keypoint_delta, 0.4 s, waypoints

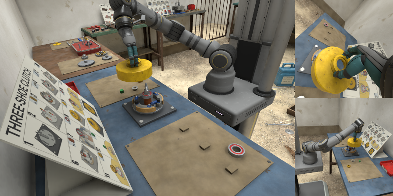R -70 222 604, 0 100 0, 16 0 -99, 50, tips 13 8 105, 21 70 105, 6 70 105. Base. Camera 405, -4 54 84, 100 8 0

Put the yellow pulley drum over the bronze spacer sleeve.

R541503451497500485503500517t502531493i498483498m500484496
